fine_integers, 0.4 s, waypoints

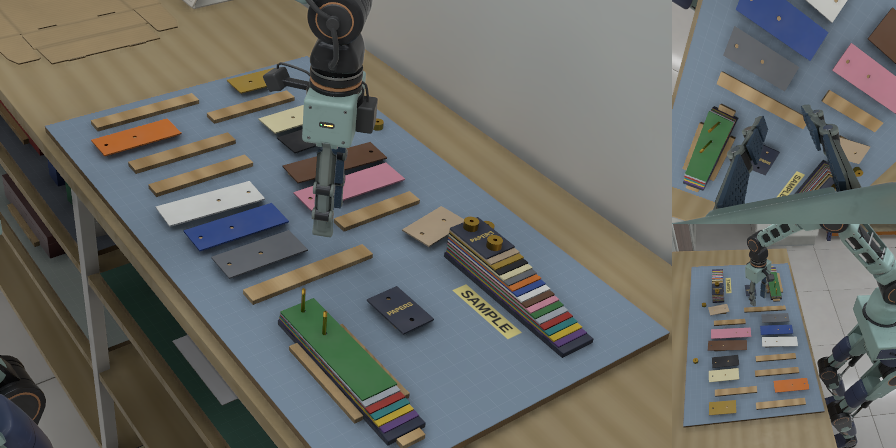R 488 -221 105, 0 0 -100, 70 71 0, 55. Base. Camera -142 -1113 894, 47 65 -60, 83 -55 5
48818,-22090,10521,11894,29073,-68,5525,0,0,0

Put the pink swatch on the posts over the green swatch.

54475,-14331,9835,4658,31087,37,5528,-11,-8,0
